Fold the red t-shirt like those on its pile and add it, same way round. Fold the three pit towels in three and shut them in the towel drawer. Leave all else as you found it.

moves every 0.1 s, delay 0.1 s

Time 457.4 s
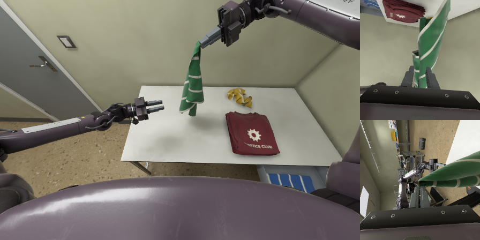C558 R518556362415543469540590515002e595526294 L478620346594509532468500595028e380569266 E500557

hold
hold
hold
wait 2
L509499501500503499500
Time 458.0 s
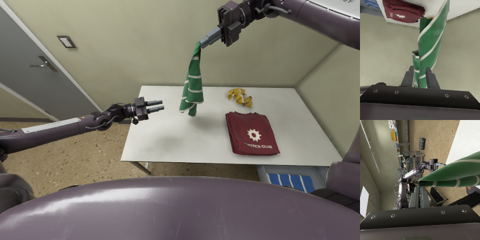C558 R518556362415543469540590514002e595526294 L478620346594509532468500595028e380569266 E500557

L517500503501506498503
L520500504501507498500e516508522
L520500504500507498504e516506521
L520499504500507498500
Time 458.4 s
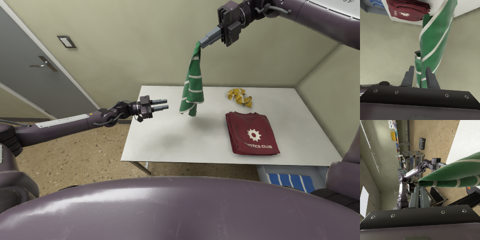C558 R518556362415543469540590514002e595526294 L486621348597505522478500597032e385572274 E500557

L519500503501507499500
L519500503501506499500
L519499503500505498500
L519500502500505498500
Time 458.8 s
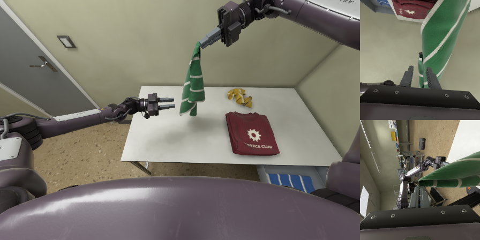C558 R518557362415543469540590515002e595526294 L495621350599503513487500599032e392575280 E500557

L519500502501505498500
L519500502501505498500
L518500502500504499500
L511500501
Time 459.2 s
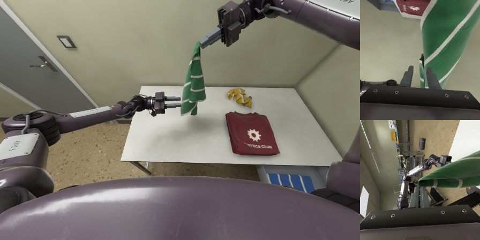C558 R518557362415543469540590514002e595526294 L503621352600500505495500600032e398579286 E500557

L503499499
L499499498500500500500
hold
hold
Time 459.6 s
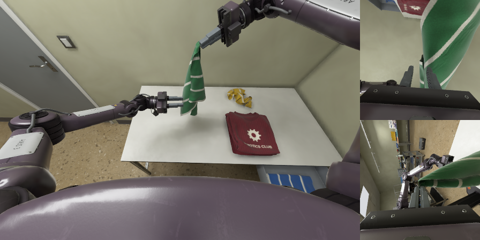C558 R518556362415543469540590515002e595526294 L504621352600500505495500600032e399579286 E500557

hold
hold
hold
hold
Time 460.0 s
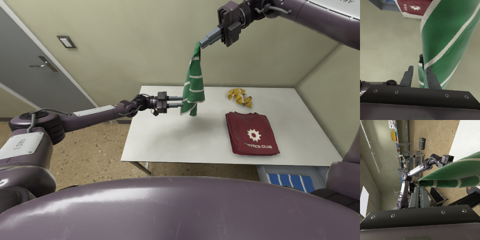C558 R518557362415543469540590514002e595526294 L504621352600500505495500600032e399579286 E500557

hold
hold
hold
hold
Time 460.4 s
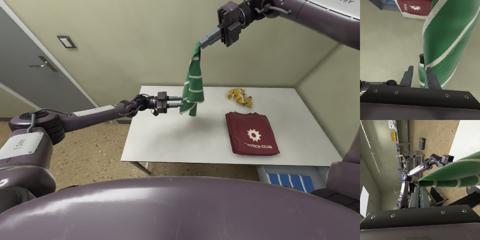C558 R518557362415543469540590515002e595526294 L504621352600500505495500600032e399579286 E500557

hold
hold
hold
hold
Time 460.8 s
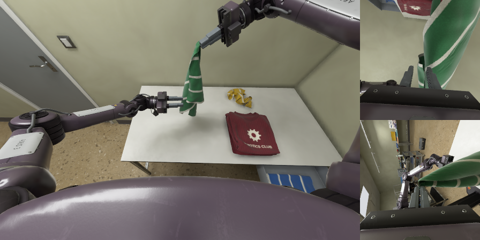C558 R518557362415543469540590515002e595526294 L504621352600500505495500600032e399579286 E500557

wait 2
L505499497
L509499496500500500497
L511499497
L511498497
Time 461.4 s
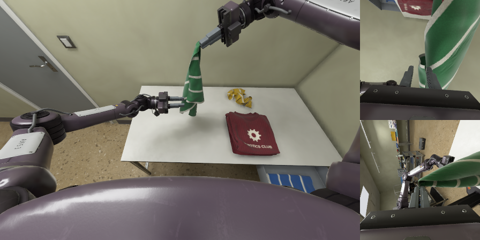C558 R518557362415543469540590515002e595526294 L506621351600500505495500600032e400579287 E500557

L511498497
L511498498
L511499499
L510499499
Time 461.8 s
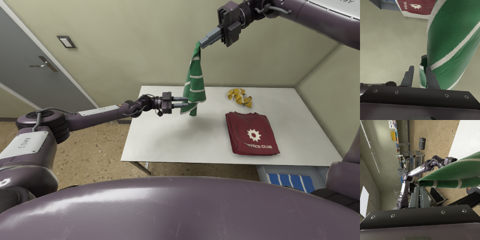C558 R518557362415543469540590515002e595526294 L511621351600500505495500600029e402580288 E500557

L506499499
hold
hold
hold
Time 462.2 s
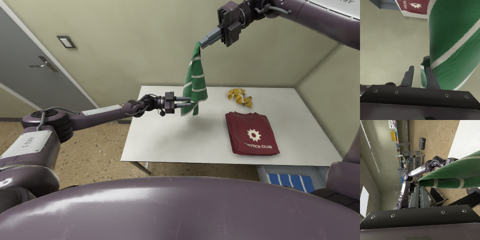C558 R518557362415543469540590514002e595526294 L514621351600500505495500600029e403580289 E500557

hold
hold
L499499498
hold
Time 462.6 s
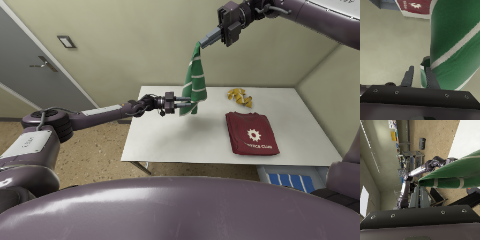C558 R518557362415543469540590515002e595526294 L514621351600500505495500600029e403580289 E500557

hold
hold
hold
hold
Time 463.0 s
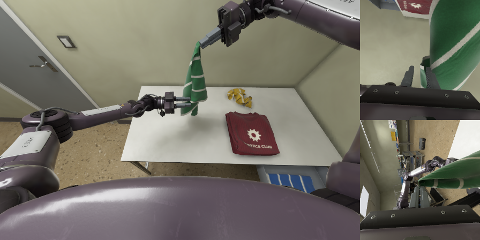C558 R518557362415543469540590515002e595526294 L513621351600500505495500600029e403580289 E500557

hold
hold
hold
hold
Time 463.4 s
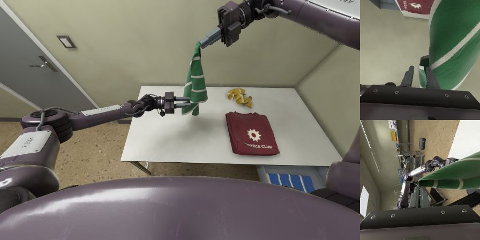C558 R518557362415543469540590514002e595526294 L513621351600500505495500600029e403580289 E500557

hold
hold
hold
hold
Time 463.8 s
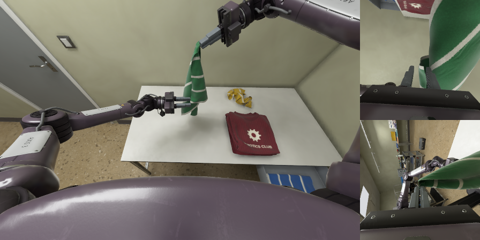C558 R518557362415543469540590515002e595526294 L513621351600500505495500600029e403580289 E500557

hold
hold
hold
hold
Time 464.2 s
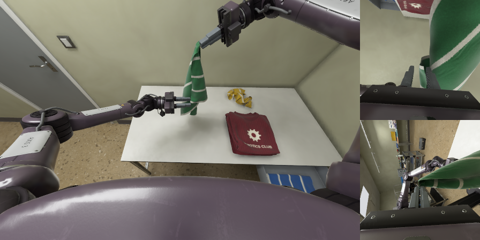C558 R518557362415543469540590515002e595526294 L513621351600500505495500600029e403580289 E500557

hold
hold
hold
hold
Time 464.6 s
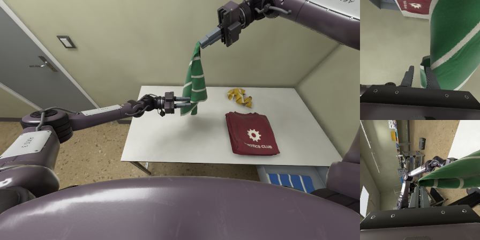C558 R518557362415543469540590515002e595526294 L513621351600500505495500600029e403580289 E500557

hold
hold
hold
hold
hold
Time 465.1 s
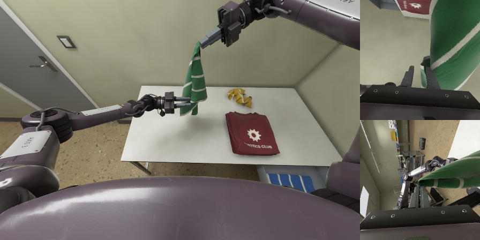C558 R518557362415543469540590515002e595526294 L513621351600500505495500600029e403580289 E500557

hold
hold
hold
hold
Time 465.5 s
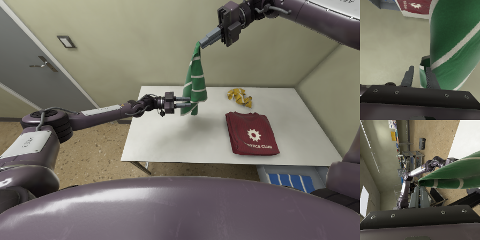C558 R518557362415543469540590515002e595526294 L513621351600500505495500600029e403580289 E500557

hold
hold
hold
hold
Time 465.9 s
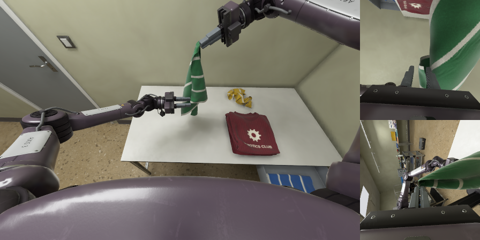C558 R518557362415543469540590515002e595526294 L513621351600500505495500600029e403580289 E500557

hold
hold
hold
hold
L499500500500501500503
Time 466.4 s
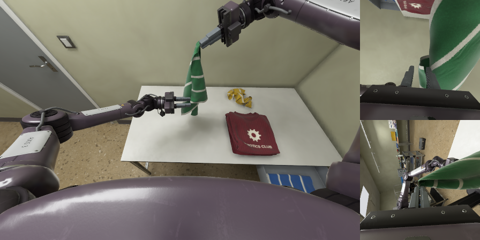C558 R518557362415543469540590515002e595526294 L513621351600500505495500600029e403580289 E500557

L498500502501501500504
L498500503
L499500502
L501500501
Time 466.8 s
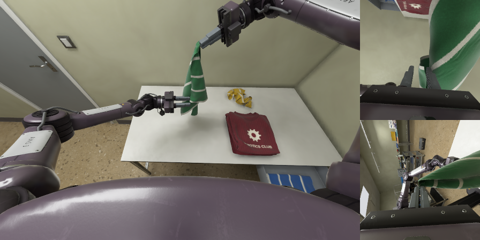C558 R518557362415543469540590514002e595526294 L513621353600500504496499600033e404580289 E500557

L503499500
hold
hold
hold
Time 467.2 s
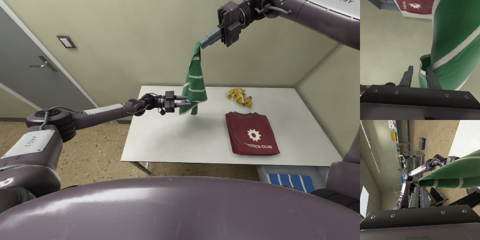C558 R518557362415543469540590515002e595526294 L514621353600500504496499600033e405581290 E500557

hold
hold
hold
hold
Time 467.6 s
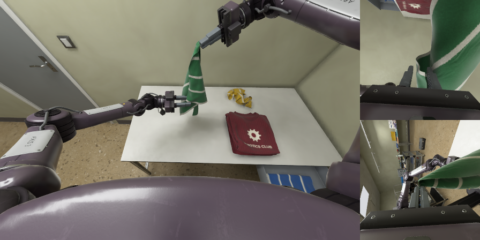C558 R518557362415543469540590515002e595526294 L514621353600500504496499600033e405581290 E500557

hold
hold
hold
hold
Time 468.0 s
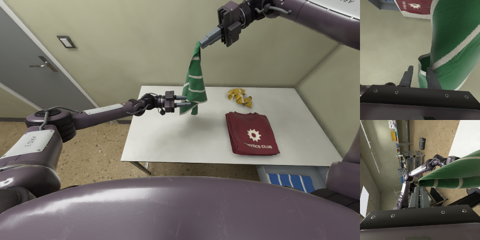C558 R518557362415543469540590515002e595526294 L514621353600500504496499600033e405581290 E500557

hold
hold
hold
hold
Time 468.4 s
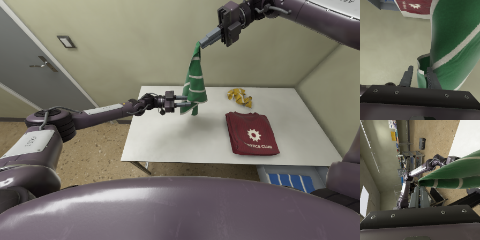C558 R518557362415543469540590514002e595526294 L514621353600500504496499600033e405581290 E500557

hold
L500499498500500500467
hold
hold
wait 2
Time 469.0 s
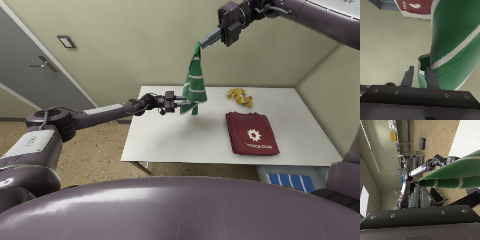C558 R518557362415543469540590515002e595526294 L514621353600500504496499600014e405581290 E500557

hold
hold
hold
hold
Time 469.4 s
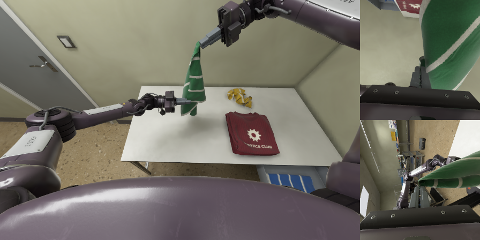C558 R518557362415543469540590515002e595526294 L514621353600500504496499600002e405581290 E500557

hold
hold
hold
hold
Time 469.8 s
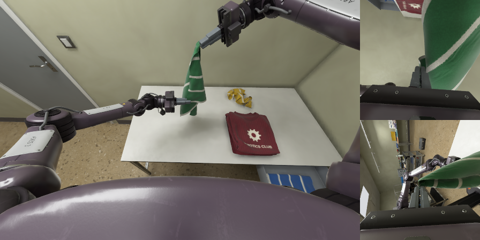C558 R518557362415543469540590515002e595526294 L514621353600500504496499600002e405581290 E500557

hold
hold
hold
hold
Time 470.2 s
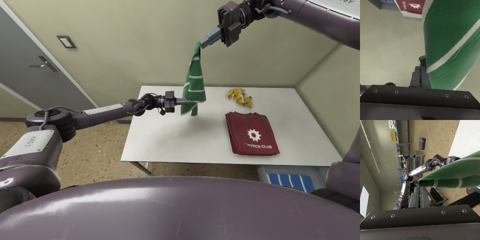C558 R518557362415543469540590515002e595526294 L514621353600500504496499600002e405581290 E500557

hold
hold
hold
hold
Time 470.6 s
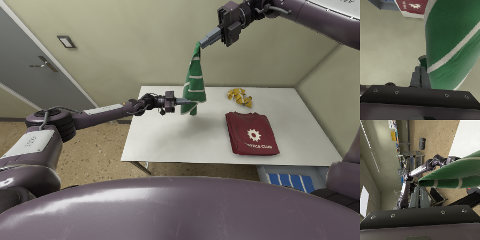C558 R518557362415543469540590515002e595526294 L514621353600500504496499600002e405581290 E500557

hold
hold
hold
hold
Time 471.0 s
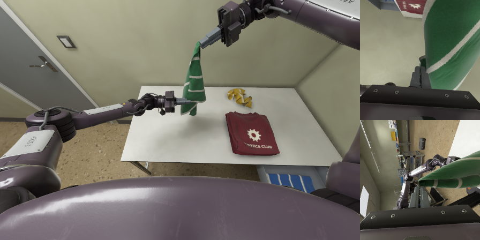C558 R518557362415543469540590515002e595526294 L514621353600500504496499600002e405581290 E500557

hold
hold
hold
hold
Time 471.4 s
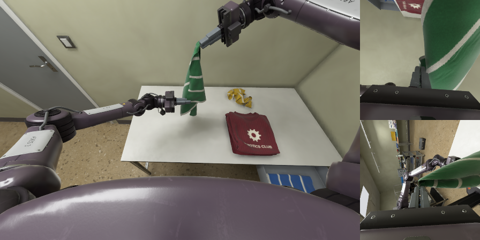C558 R518557362415543469540590515002e595526294 L514621353600500504496499600002e405581290 E500557

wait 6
R503500498500505500500 L493498500502498504500e495489502
R506501499500511499500 L486496501504496509500
R508500500499514498500 L483495500505495511500
R508500499499514498500 L484496499505495511500
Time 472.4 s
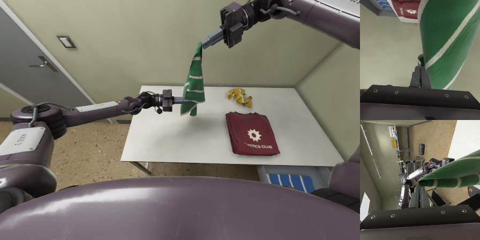C558 R520557362412544480543590508002e602527289 L509620353599510509491494599002e399573289 E500557

R508501500499514498500 L483496501505495511500
R507501501499514498500 L483496502505496511500
R507502501499513498500 L483496502504496510500
R506503500499513499500e512502487 L484494502504495510500
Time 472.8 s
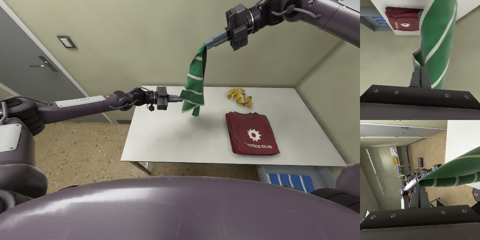C558 R524558363411546498546589497002e610529283 L501619355595525518486485598002e393564286 E500557

R506504500499514499500e512503487 L484493502505495511500
R506503499499514498500 L485493501505496511500
R507503499499514498500 L485493501505496511500
R507504500499514498500 L484494501505495511500
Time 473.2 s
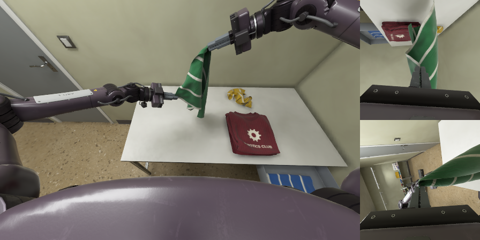C558 R527560364414548516546587486002e616530276 L495616356588539526482476595002e388556283 E500557

R506506500498513498500 L484492502505495510500
R504506500499513498500e502502497 L486491502505495510500e496484496
R504506500499514498500e505503493 L486492503504495511500
R505506500499514498500 L486492502504495511500
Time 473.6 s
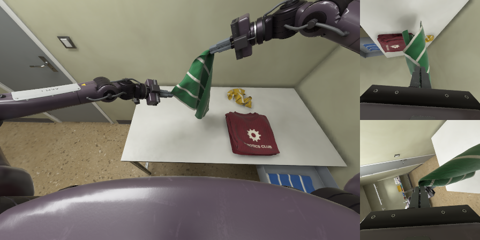C558 R529563365421551532545586474002e620533271 L488613358578550536480466592002e385550279 E500557

R505506500499514498500 L486491501505495511500
R504506499499513498500 L486489502505496511500
R504508499499513499500 L487490503505496510500
R503508500499514499500 L488490503505495510500
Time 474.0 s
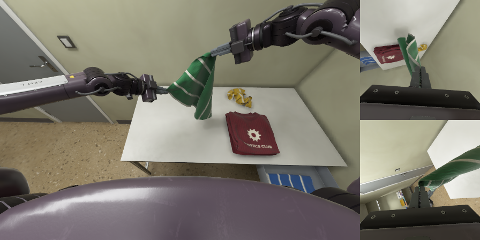C558 R531566365430554547540584464002e622534268 L482609359567559545480456588002e383546277 E500557

R503508500499514498500 L488489502505495511500e503485501
R502508499499514498500 L488488502505495511500e503485501
R502508499499514498500 L489489502504495511500
R502508499498513498500 L489489502504495510500
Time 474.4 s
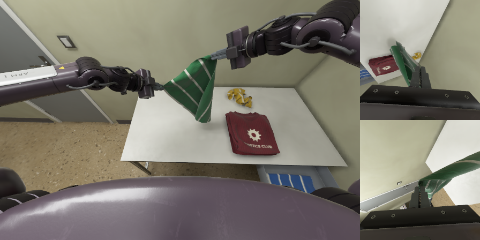C558 R532569366441556558534583455002e622534267 L477604360554565553481448583002e383541276 E500557

R501509499498513498500 L489488502505495510500
R500510500499514498500e493492509 L490488503505495511500
R500510500499514498500 L491487503505495511500
R500510499499514498500 L491487503505495511500
